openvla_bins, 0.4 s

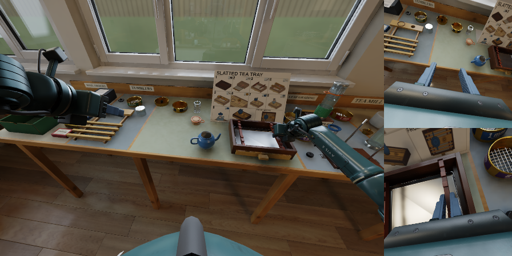R 418 37 692, 7 24 97, 99 10 -10, 11. L -230 -45 388, 13 7 99, 98 11 -14, 56. Base. Head 0 39. Camera 1317, 0 -78 -63

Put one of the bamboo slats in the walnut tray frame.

128 126 127 127 128 128 60 128 128 128 128 128 128 129 128 128 128 128 128
